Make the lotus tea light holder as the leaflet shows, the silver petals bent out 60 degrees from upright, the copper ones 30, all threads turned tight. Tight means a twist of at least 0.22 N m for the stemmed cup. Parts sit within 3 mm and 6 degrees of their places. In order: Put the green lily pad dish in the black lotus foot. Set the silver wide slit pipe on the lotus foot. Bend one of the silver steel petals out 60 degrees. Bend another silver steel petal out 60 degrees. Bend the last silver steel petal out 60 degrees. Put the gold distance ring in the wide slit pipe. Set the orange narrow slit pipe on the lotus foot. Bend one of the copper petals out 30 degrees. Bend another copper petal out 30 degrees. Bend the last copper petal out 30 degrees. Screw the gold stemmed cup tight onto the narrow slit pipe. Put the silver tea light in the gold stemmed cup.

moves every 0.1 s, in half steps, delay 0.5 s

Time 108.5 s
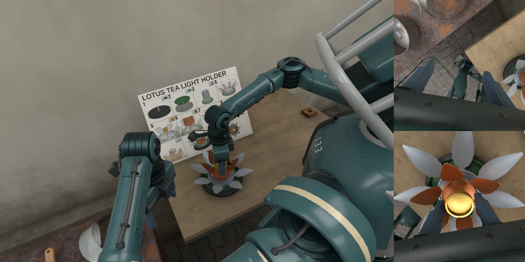C540 R501660389500600500490500599052e563596430 L462631333500600500543501590084e462599262

hold
hold
R500500500500500500492
hold
hold
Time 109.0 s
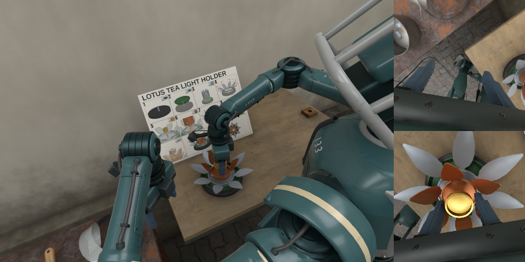C540 R501660389500600500490500599052e563596430 L462631333500600500543501590084e462599262

R500500500500506500500
R500500500500536500500
R500500500500568500500
R500500500501596498500
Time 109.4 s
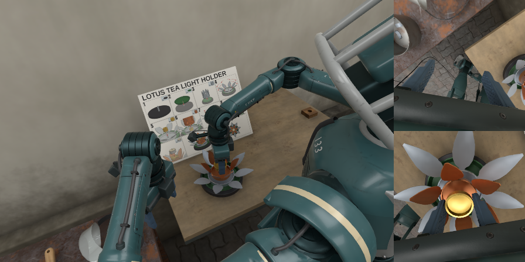C540 R501660389500600500490500599045e563596430 L462631333500600500543501590084e462599262

R500500500498610499500
R500500500498618499500e499484497
R500500500500618500500
R500500500500620500500
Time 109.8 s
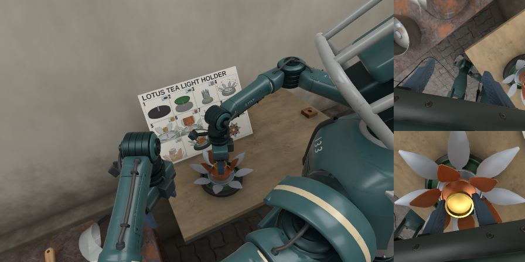C540 R501660389499600500514500599045e563596430 L462631333500600500543501590084e462599262

R502500501498620499500
R502500501498620499500
R502500501500618500500
R502500501500618500500
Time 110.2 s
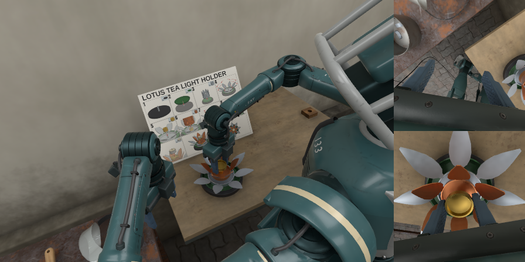C540 R501660389500600500582500557045e563594429 L462631333500600500543501590084e462599262

R502500501500618500500
R502500501498618499500
R502500501498618499500
R502500501498620499500
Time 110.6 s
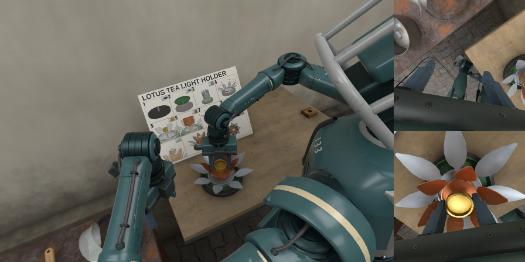C540 R501660389500600500597500474045e563592429 L462631333500600500543500590084e462599262

R502500501499620497500
R503500499498620499500e498484495
R503500499498620499500
R503500499498618499500
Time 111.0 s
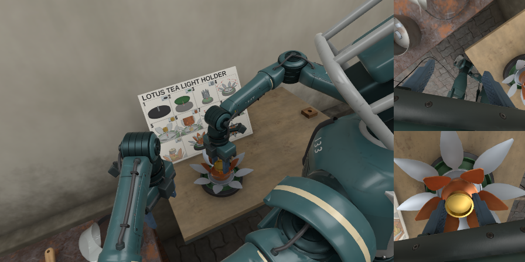C540 R501661389499600500544501410045e563590428 L462631333500600500543500590084e462599262

R503500499497618501500
R503500499497618501500
R503500499497618501500e501478494
R501500498497614501500
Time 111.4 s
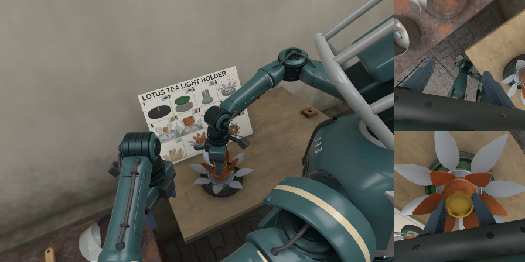C540 R501661389500600501460501409045e562587427 L462631333500600500543501590084e462599262

R501500498497604501500
R502500501500568500500
R502500501500528500500
hold
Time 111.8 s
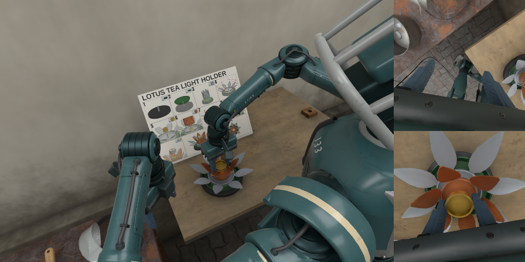C540 R501661389500600501405500470045e562584426 L462631333500600500543501590084e462599262

hold
R502500501500504500512
hold
hold
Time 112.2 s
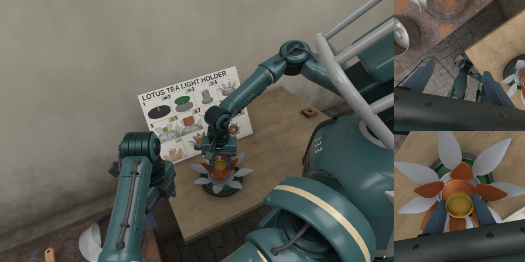C540 R501661389500600500402500517045e562581425 L462631333500600500543500590084e462599262

hold
R498496499
R500478500
R502456501
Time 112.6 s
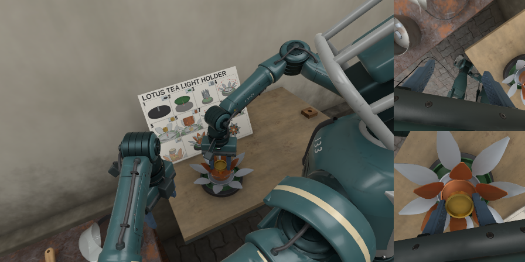C540 R501661389500600500402500519054e562581425 L462631333500600500543501590084e462599262

R505444507
R514446516
R537456537
R563470560
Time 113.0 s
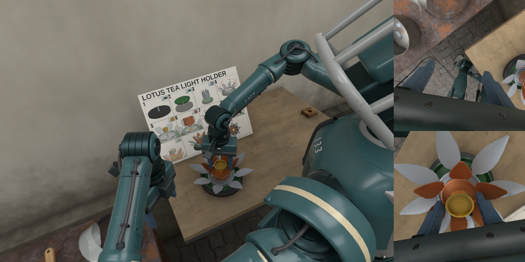C540 R501659389500600500402500519056e563581425 L462631333500600500543501590084e462599262

R585482574
R597494578
R604500577
R607506572
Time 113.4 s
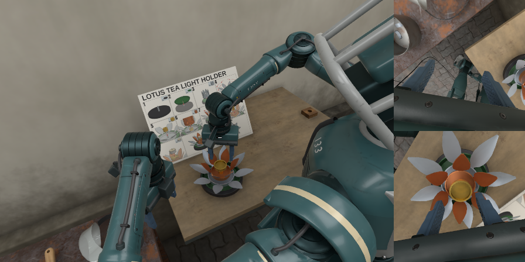C540 R505648393499600500402499519056e569575428 L462631333500600500543500590084e462599262

R611510568
R613514564e625508525
R615516561e628516515
R615516556
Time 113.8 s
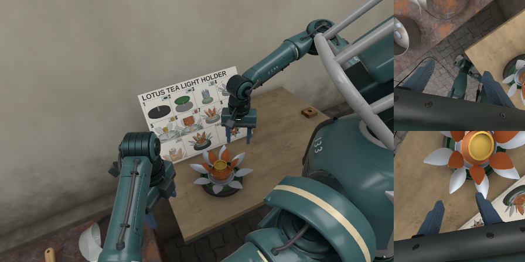C540 R524646409499600500402499519056e590573440 L462631333500600500543500590084e462599262

R619518554
R621520550
R621522546
R621524541
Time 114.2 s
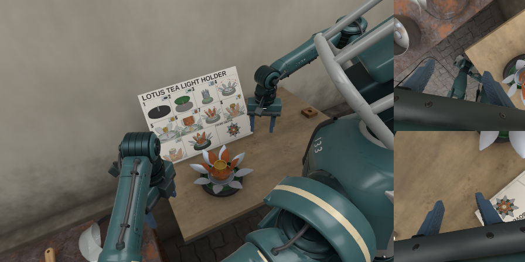C540 R548648422499600500402499519056e617575446 L462631333500600500543500590084e462599262

R624526536
R625528532
R625528530502500496500
R626532523
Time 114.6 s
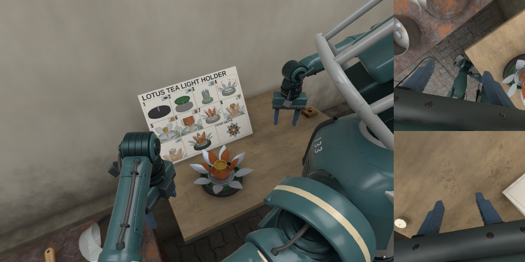C540 R573652432499600499402499519056e646586443 L462631333500600500543500590084e462599262

R620534516
R610532510
R583528505
R555524502
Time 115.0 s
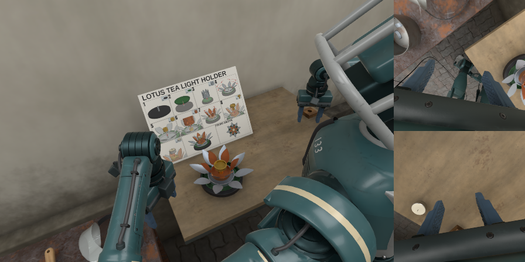C540 R598658438499600500402499519056e673603427 L462631333500600500543500590084e462599262

R526514502
R511506501
hold
hold
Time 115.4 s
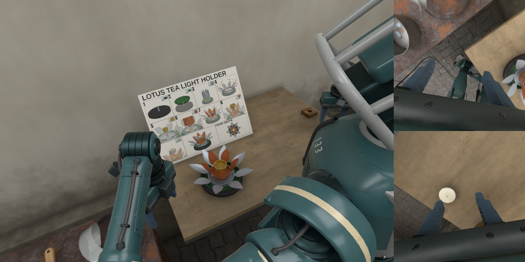C540 R620664440499600500402499519056e686616405 L462631333500600500543500590084e462599262

R498514499
R496530495e501504498
R497536494
R499534497
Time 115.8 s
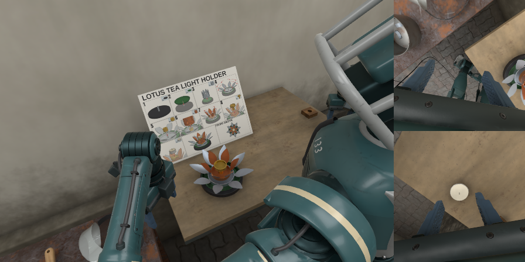C540 R623666440500600500402500519056e687617402 L462631333500600500543501590084e462599262

R500526500
R500518500
hold
hold
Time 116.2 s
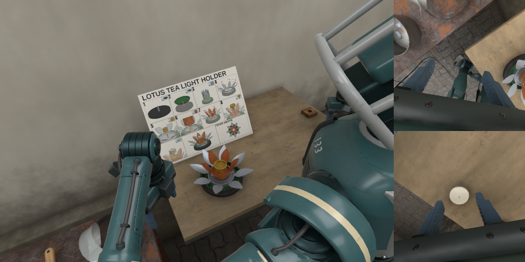C540 R623671439500600500402500519056e687618401 L462631333500600500543501590084e462599262

hold
R500500500500500500460
R500500500500500500460
R500500500500500500460
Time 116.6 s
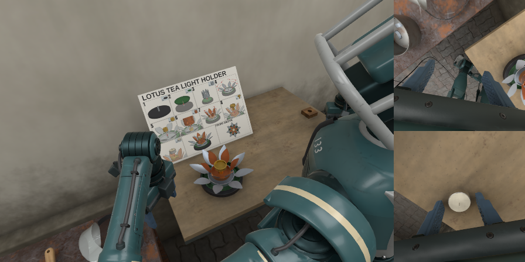C540 R623675439500600500402500519056e687617402 L462631333500600500543501590084e462599262

R500500500500500500460
R500500500500500500462
hold
R493494501
R482482504500498500500
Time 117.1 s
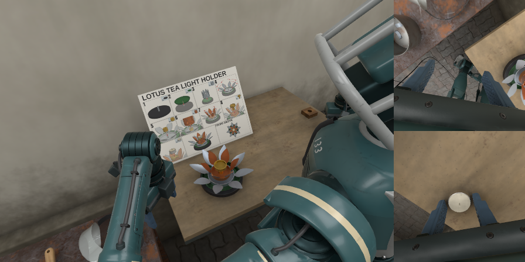C540 R623675439500600500402500519038e687617402 L462631333500600500543501590084e462599262

R459468510500494500500
R429460515500490500500
R402456514500488500500
R385456507499488502500
R380458500499488502500
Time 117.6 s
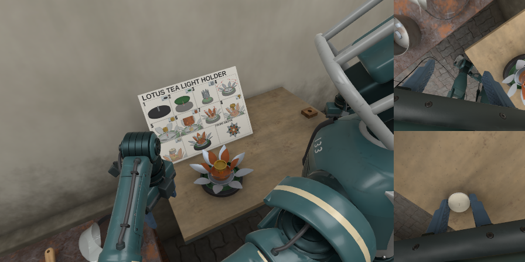C540 R622674439500600500402500519036e686616404 L462631333500600500543501590084e462599262

R379458493500488500500
R379462486500488500500
R378464479499486502500
R377464471499486502500
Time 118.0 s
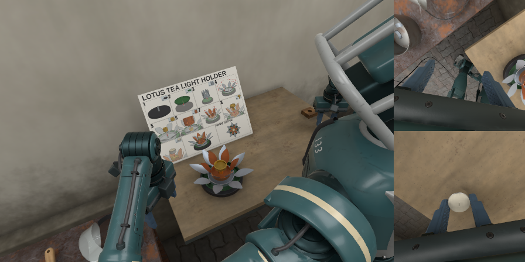C540 R606666442500600500401500512036e675605424 L462631333500600500543501590084e462599262

R377464467501486503500e375446536
R381468460501488503500e375452522
R384470455499488502500e376460512
R388474447499486502500e377468501
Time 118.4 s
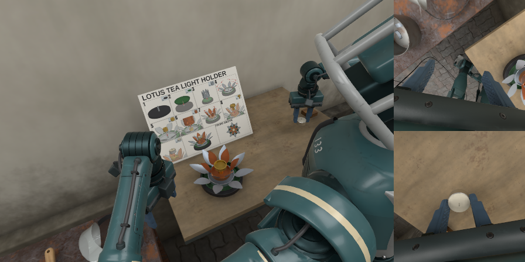C540 R580658440501600500400501503036e651591442 L462631333500600500543501590084e462599262

R388476443499486502500
R389476437499486502500
R394480431499488502500
R400484424500488500500
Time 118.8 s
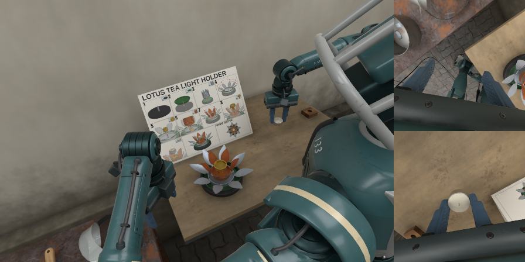C540 R555650433500600500400500494036e624581447 L462631333500600499543501590084e462599262

R404486420500486500500
R408492413499486502500
R413500409501488503500
R427510412501488503500
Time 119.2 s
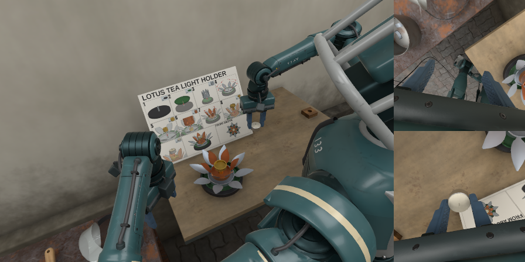C540 R532645421500600500401500483036e598576444 L462631333500600499543501590084e462599262

R445518424499490502500e434506449
R466528448499492502500
R484534475
R495530493
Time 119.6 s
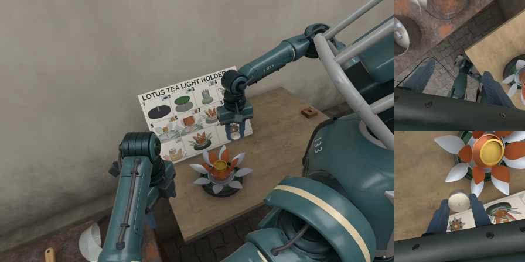C540 R512643403501600500403500474036e575576434 L462631333500600499543501590084e462599262

R500518500
hold
hold
hold
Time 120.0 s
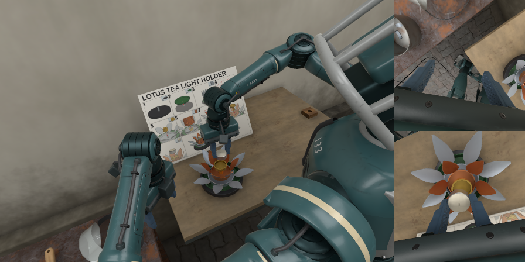C540 R501648389500600500405500468036e564578426 L462631333500600500543501590084e462599262

R499508502
R498516504
R498518504
R499512502
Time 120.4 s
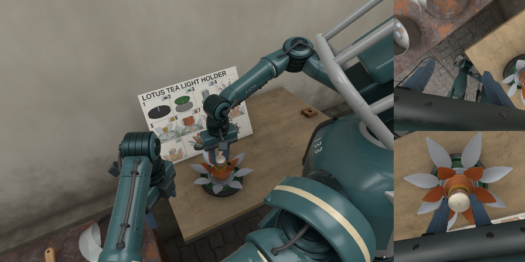C540 R501651389500600500405500468036e564580426 L462631333500600500543500590084e462599262

R500510500
R500510500
R500510500
R500510500
hold
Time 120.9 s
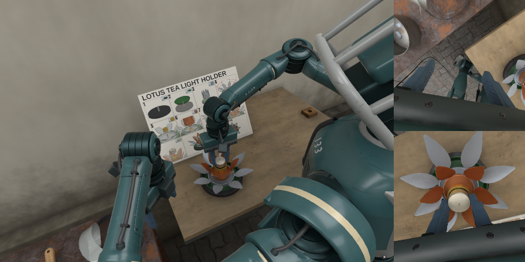C540 R501654390500600500405500468036e564581426 L462631333500600500543501590084e462599262

hold
hold
R500500500500500500520
hold
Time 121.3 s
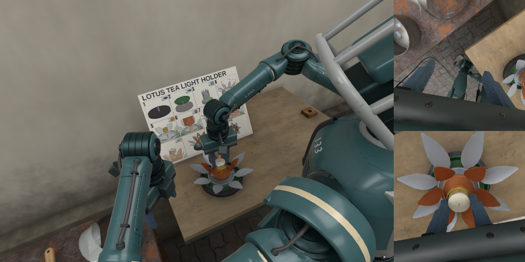C540 R501656390500600500405500468036e563582426 L462631333500600500543501590084e462599262

hold
hold
hold
hold
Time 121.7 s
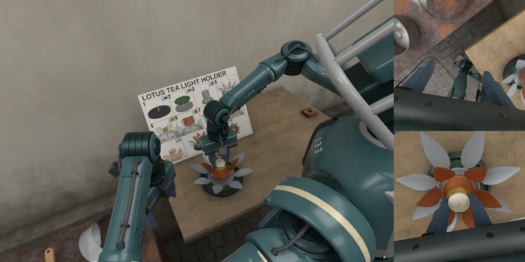C540 R501656390500600500405500468037e563582426 L462631333500600500543501590084e462599262

R500490500
R500474500
R507462504
R519460512
R537462524
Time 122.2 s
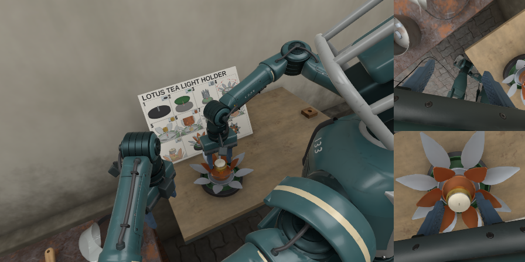C540 R501656390500600500405500468056e563582426 L462631333500600500543501590084e462599262

R562468537
R582472550
R594476558
R597480560
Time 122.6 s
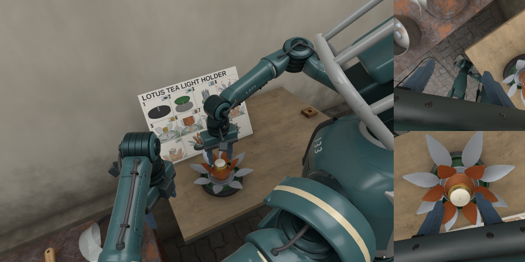C540 R502650391500600500405500468056e566579427 L462631333500600500543500590084e462599262

R599484561
R595490559
R590496557
R573504545
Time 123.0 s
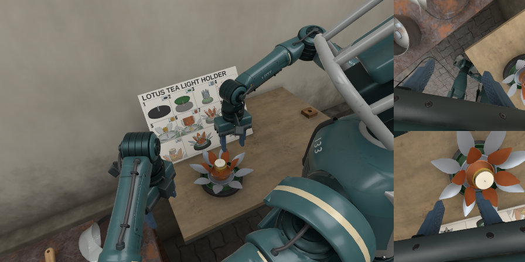C540 R518643400499600500405499468056e582574437 L462631333500600500543500590084e462599262

R549510531e554504508
R526512516
hold
R502502501501500498500
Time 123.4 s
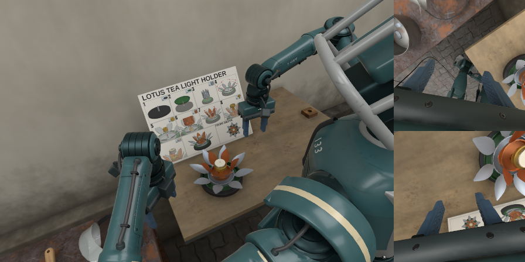C540 R538641412499600500405499468056e605575445 L462631333500600500543500590084e462599262

hold
hold
hold
hold
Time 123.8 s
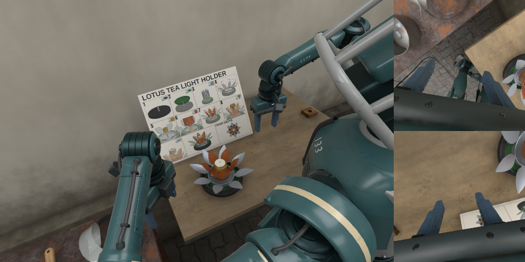C540 R545643416499600500405499468056e613576446 L462631333500600500543500590084e462599262

hold
hold
hold
hold
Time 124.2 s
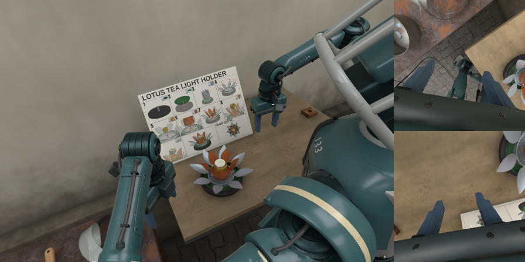C540 R545643416500600500405500468056e612575446 L462631333500600500543501590084e462599262

hold
hold
hold
hold
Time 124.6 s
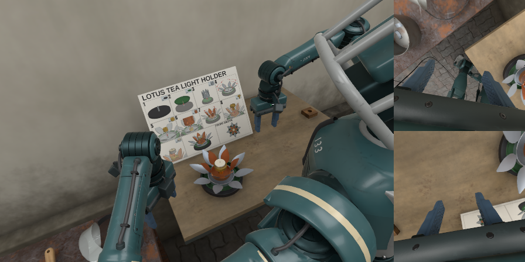C540 R545643416500600500405500468056e612575446 L462631333500600500543501590084e462599262

hold
hold
hold
hold
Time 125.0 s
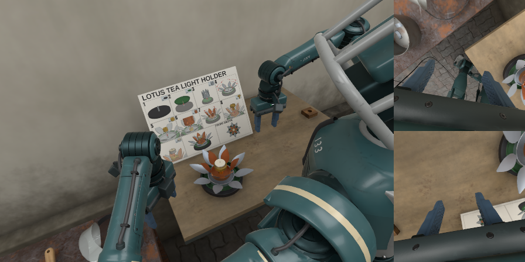C540 R545643416500600500405500468056e612575446 L462631333500600500543501590084e462599262

done
